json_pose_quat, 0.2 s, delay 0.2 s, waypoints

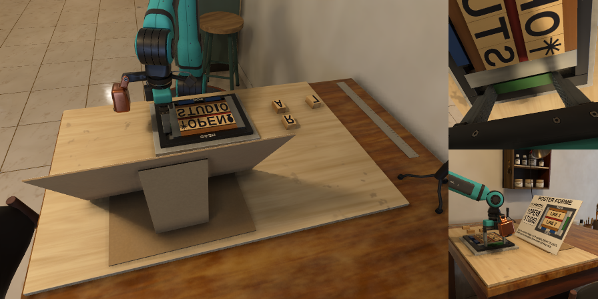R 565 1 51, 1 -1 -100, 95 31 0, 89. Camera 1215 202 593, -70 -2 -71, -6 100 3
{"arm": {"position": [0.565, 0.001, 0.051], "rotation": [0.006, 0.587, 0.810, -0.003], "gripper": 0.089}}

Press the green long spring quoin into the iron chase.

{"arm": {"position": [0.564, 0.001, 0.051], "rotation": [0.007, 0.586, 0.810, -0.003], "gripper": 0.094}}
